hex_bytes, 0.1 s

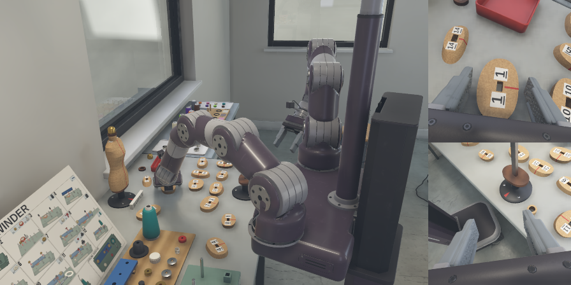R 253 600 1294, -54 65 -53, -69 1 72, 66. L -200 731 1261, -13 64 76, 99 1 16, 76. Base. Camera 756, -1 41 91, 100 3 0

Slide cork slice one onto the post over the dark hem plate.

8008008008008008004D17FC801803800800800310800800800
